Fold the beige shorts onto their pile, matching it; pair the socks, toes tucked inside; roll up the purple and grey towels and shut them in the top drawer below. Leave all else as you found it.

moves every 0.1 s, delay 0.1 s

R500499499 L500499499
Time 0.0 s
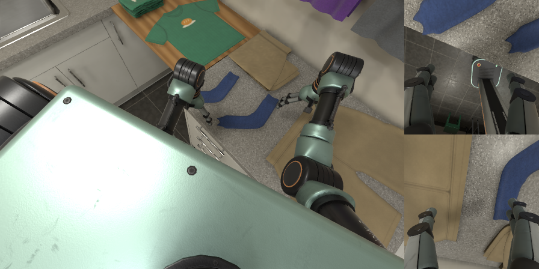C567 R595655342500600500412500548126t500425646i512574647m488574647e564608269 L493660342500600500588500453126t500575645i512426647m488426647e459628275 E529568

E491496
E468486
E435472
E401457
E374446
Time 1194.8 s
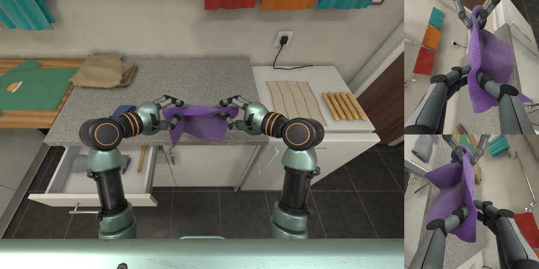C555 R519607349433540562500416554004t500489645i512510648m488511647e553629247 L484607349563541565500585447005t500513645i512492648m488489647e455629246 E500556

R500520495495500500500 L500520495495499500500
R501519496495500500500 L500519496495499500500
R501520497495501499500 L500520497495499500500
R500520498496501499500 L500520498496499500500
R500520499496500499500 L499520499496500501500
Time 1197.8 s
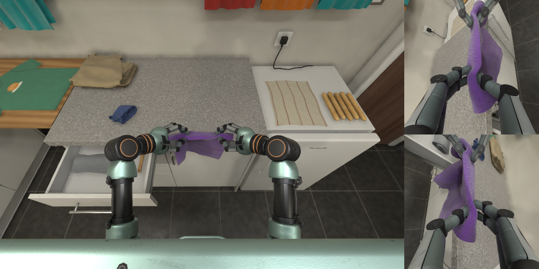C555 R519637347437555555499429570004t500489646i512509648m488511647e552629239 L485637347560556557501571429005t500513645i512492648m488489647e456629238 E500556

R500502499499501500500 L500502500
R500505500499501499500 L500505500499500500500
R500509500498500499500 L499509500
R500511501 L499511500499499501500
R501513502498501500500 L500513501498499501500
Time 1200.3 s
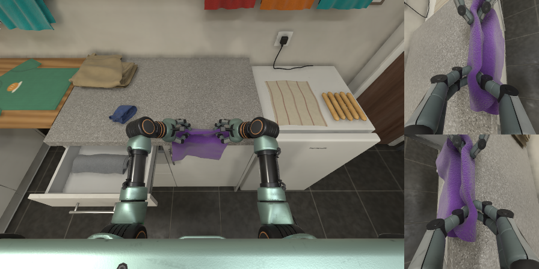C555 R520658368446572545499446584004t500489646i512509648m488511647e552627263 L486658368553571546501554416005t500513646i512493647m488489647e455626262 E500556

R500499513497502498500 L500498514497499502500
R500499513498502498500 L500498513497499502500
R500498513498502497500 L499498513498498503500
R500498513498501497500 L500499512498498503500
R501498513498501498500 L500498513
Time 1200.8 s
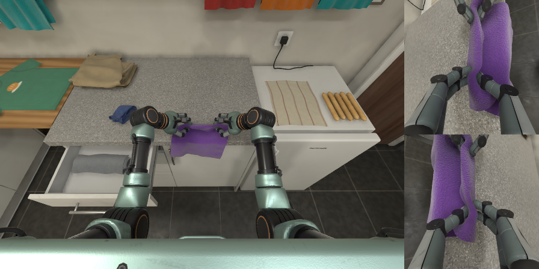C555 R519658375450575543499450587004t500489646i512509647m488511647e551624271 L485658375549575544500550413005t500513646i512493647m488490647e456623271 E500556

R501499513498501499500 L500498513498499501500
R501499513498501500500 L499498513498499501500
R501498513498500500500 L499499513498499501500
R501498513498500499500 L499499513498500501500
R500498513498500499500 L500498513498500501500
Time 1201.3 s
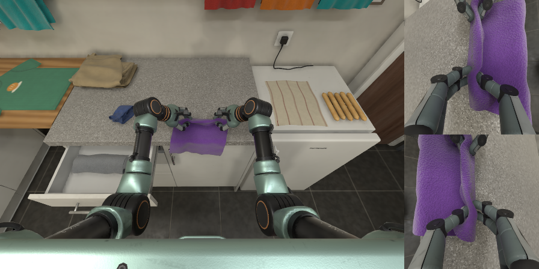C555 R519658383452578540499454589004t500489646i512509647m488511647e551620280 L485658383548578541501547411005t500513646i512493647m488490647e455620279 E500556

R500499512498501499500 L499498512498499501500
R501499510 L499499510
R501498507 L499499507499500500500
R500498503500500500500
R500498500 L499498500
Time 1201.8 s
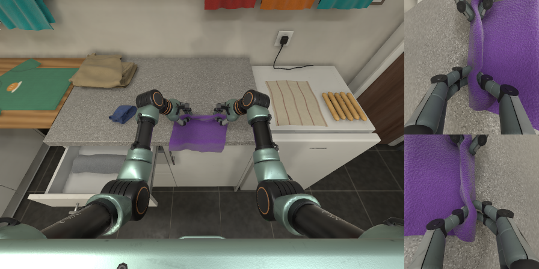C555 R519658388453579539499455590004t500489646i512509647m488511647e552617285 L485658387547579539501544410005t500513646i512493647m488490647e454616285 E500556

hold
hold
hold
hold
hold
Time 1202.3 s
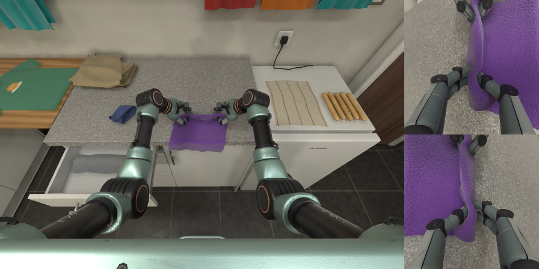C555 R519657388453579539499455590004t500489646i512509647m488511647e552617285 L485658388547579539501544410005t500513646i512493647m488490647e454616285 E500556

hold
hold
hold
hold
hold
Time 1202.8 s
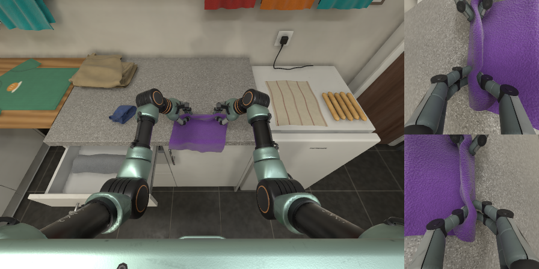C555 R519658388453579539499455590004t500489646i512509647m488511647e552617285 L485658387547579539501544410005t500513646i512493647m488490647e454616285 E500556

hold
hold
hold
hold
hold
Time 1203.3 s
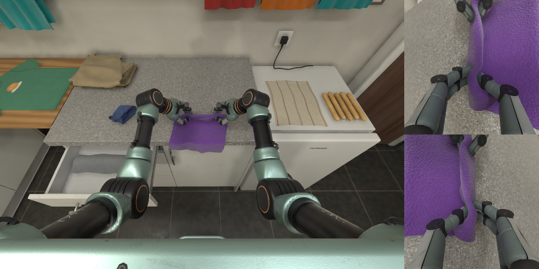C555 R519658388452579539499455590004t500489646i512509647m488511647e552617285 L485658387547579539501544410005t500513646i512493647m488490647e454616285 E500556

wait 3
B504500500
B514500500
B528500500
B540499500
B549499499
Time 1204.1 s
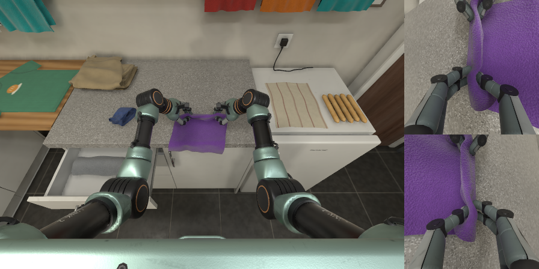C554 R519657389453579539499455589004t500489646i512509647m488511647e552617291 L485657389547579540501545411005t500513646i512493647m488490647e454616290 E500556

B554499499
B553500500
B547500500
B536500500
B526500500
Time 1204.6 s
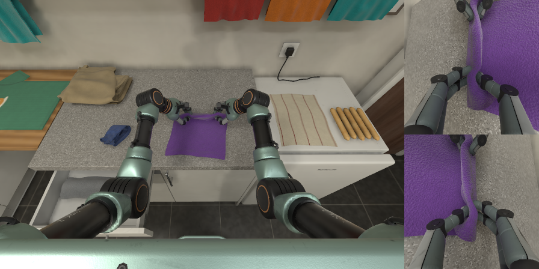C555 R519658387453579539499456590004t500489646i512509647m488511647e552617285 L485658387547579539501544410005t500513646i512493647m488490647e454616284 E500556

hold
hold
hold
hold
hold
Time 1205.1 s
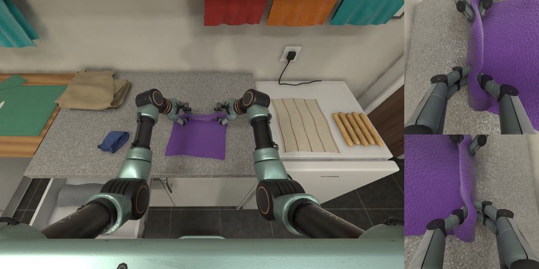C555 R519657388452579539499455589004t500489646i512509647m488511647e552617286 L485657388547579540501545410005t500513646i512493647m488490647e454617285 E500556

hold
hold
hold
hold
R500499499499500499500 L500499499499500501500
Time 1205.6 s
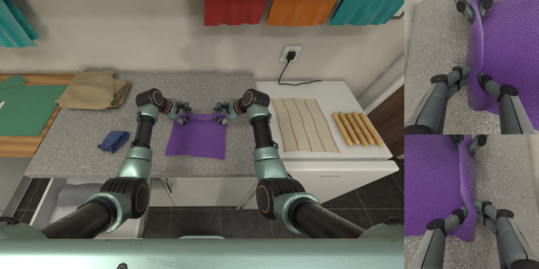C555 R519658388452579539499456590004t500489646i512509647m488511647e552617285 L485658387547579539501544410005t500513646i512493647m488490647e454616284 E500556

R500500502497500499500 L500500503497499501500
R500502506495501498500 L500502507495499502500
R500503507494501498500 L500503508494499502500
R500504506493501497500 L500503508493499503500
R500503505493501497500 L500502507493499503500
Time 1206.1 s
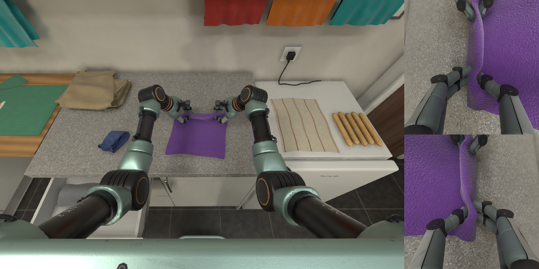C555 R519659390455583533499462593004t500489646i512508647m488511647e552612292 L485659390544583534501538407005t500514646i512493647m488490647e454611292 E500556

R500502505493501498500 L500502507493499503500
R500502504493501498500 L500502506494499502500
R501501503495501498500 L500501505495499502500
R500501502496501498500 L499501503496499501500
hold
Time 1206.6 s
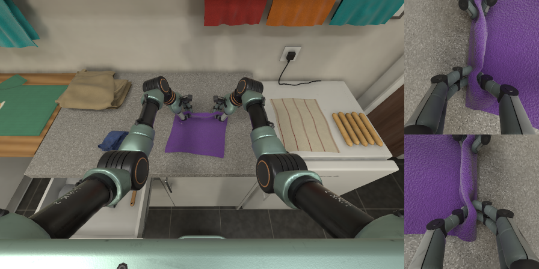C555 R519661393459588525499473596004t500489646i512508647m488511647e551605299 L486661394541588525501527404005t500514646i512494647m488490647e454603300 E500556

hold
hold
R501498496497500500500t500509496i500494497m500494497 L499498495497500501500t500492496i500506497m500504498
R501498494494500500500t500493499i500510500m500509500 L499498493494501501500t500507499i500489500m500490500
R501498495494501500500t500475500i500525500m500525500 L500498494494501500500t500523500i500471501m500474501
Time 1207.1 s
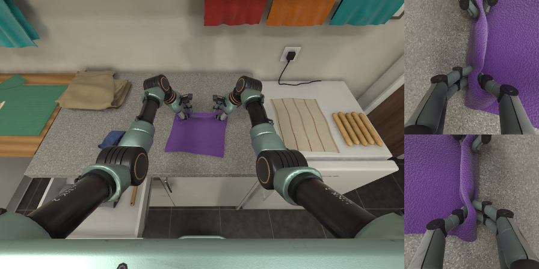C555 R519661393459589521499477597005t500488646i512509647m488511647e551603301 L485661394540589522501524403006t500514646i512493647m488489647e454602302 E500556

R500498496495501500500t500470500i500531500m500527500 L500499495495500500500t500528500i500467500m500472500
R499497496496500500500t500475499i500526499m500524499 L500498495496500500500t500522500i500474499m500477500
R499497496496500500500t500488499i500514499m500513499 L500497495496501500500m500488499
R500499495497500500500m500505500 L500498495496501500500i500495499
R500499496497500500500 L500499496497501500500t500501500
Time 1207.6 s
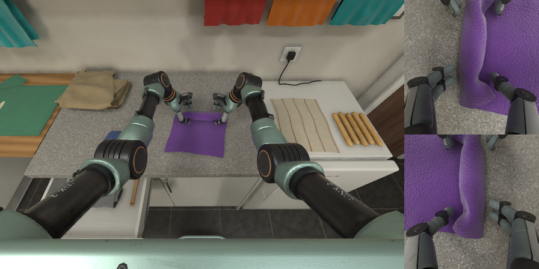C555 R519661391460590514500485599067t500457645i512541647m488541646e551601303 L485661391540590514500515401067t500543646i512459647m488459647e454598304 E500556

R500499495497501500500 L500499496498500500500
R499498496498501501500 L500498495498500500500
R499499495498500501500 L500498495498501500500
R500498495498500500500 L500498495498501500500
R500498496 L500499495
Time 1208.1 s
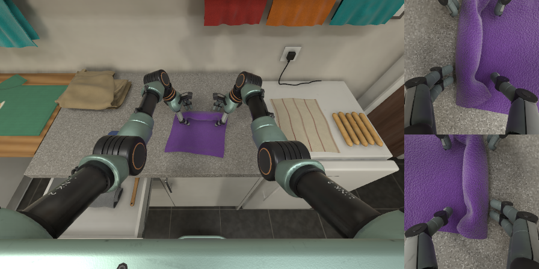C555 R519661389459591510501490599068t500457645i512542647m488542647e552600304 L485661390540591509499511401068t500543646i512458646m488458647e454597305 E500556

R499499495499501500500 L500498496499500500500
R499498495499501500500 L500498495498500500500
R500498495499500500500 L500498495
R500498496499500500500 L499499495499501500500
R500499496498501500500 L499499496499501500500
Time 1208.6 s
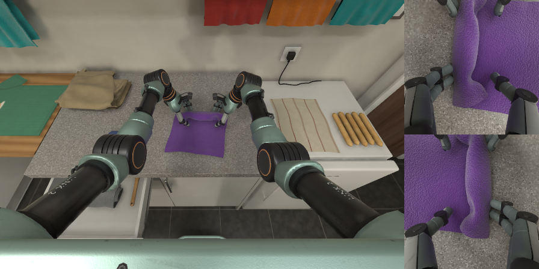C555 R519661387459591508502492600068t500457645i512542647m488542647e551601303 L485661388540591507499508400068t500543646i512458646m488458647e454597305 E500556

R500499496 L499498496
R500498496 L500498496499500500500
R500498496 L500499496
hold
hold
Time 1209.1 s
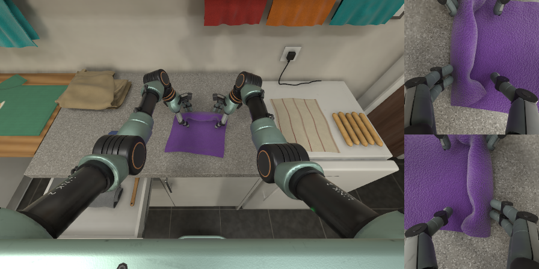C555 R519661386460591507503493600068t500457645i512542647m488542647e551602302 L485661387541591505498506400068t500543646i512458646m488458647e454597305 E500556

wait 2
L500498498
L500498497
hold
R500499497
hold
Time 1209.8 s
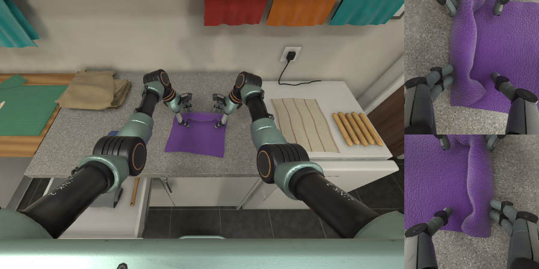C555 R519661386459591507503493600068t500457645i512542647m488542647e551602302 L485661387541591505498506400068t500543646i512458646m488458647e454598305 E500556

R500499498
hold
Lt500504500i500495500m500496500
R501499498 L498499498
R503499498 L496499499
R505500498 L494500499m500498500
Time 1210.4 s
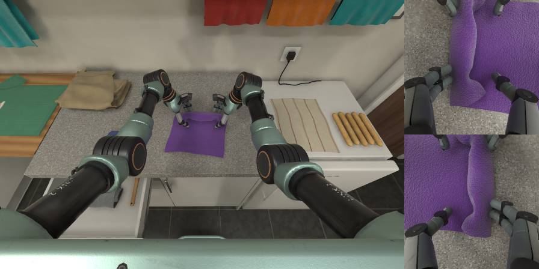C555 R519661386460591507503493600068t500457645i512542647m488542647e551602302 L485661387541591505498506400075t500546646i512454646m488455647e453598305 E500556

R506500498501500500500 L493500499
R506501499 L492501498
R507501499 L492501498
R508500499 L493501499
R508501499 L493501499501500500500
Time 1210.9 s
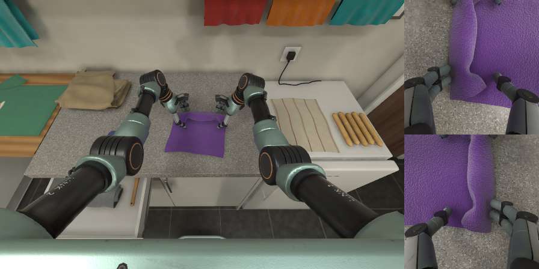C555 R522662386459591508503493600068t500457645i512542647m488542647e553603302 L481662387541591505498506400076t500547646i512454646m488454647e451598305 E500556

R506501499 L495500499
R504500499 L496500498
hold
hold
hold
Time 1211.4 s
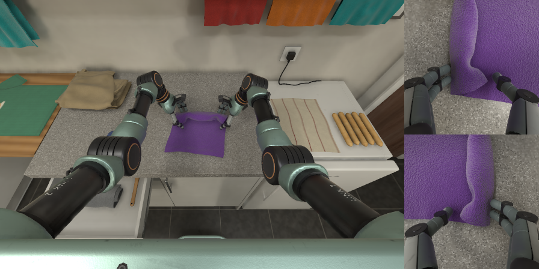C555 R525662386460591508503493600068t500457645i512542647m488542647e555603302 L479662387541591506498507400076t500547646i512454646m488454647e450598305 E500556

R503499500501500500500t500509500i500492500m500492500 L498499499t500492500i500509500m500508500
R505499501502500500500t500512500i500488500m500488500 L496499501501500500500t500488500i500512500m500512500
R506499501t500512500i500488500m500488500 L494498502t500489500i500512500m500512500
R505499501501500500500t500512500i500488500m500488500 L495498501501500500500t500489500i500512500m500512500
R504498502t500512500i500488500m500487500 L496498501501500500500t500488500i500512500m500512500
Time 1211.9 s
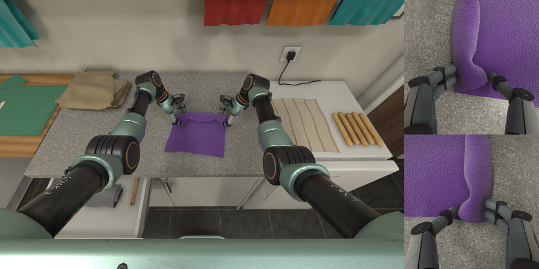C555 R527662387459591510503491600042t500470645i512529647m488529647e556603302 L477662389541591506498508400051t500535646i512467646m488466647e449598305 E500556

R502498502501500500500t500502499i500498499m500497499 L498499502t500488500i500512500m500512500
R500499502t500506498i500494498m500494498 L500498502501500500500t500497499i500502500m500503499
R500500501501500500500t500511497i500491498m500491498 L500498501t500492498i500505499m500506499
R500498501m500491498 L500499501501500500500t500489497i500508498m500509498
R500498501501500500500 L500498501t500488497i500509498
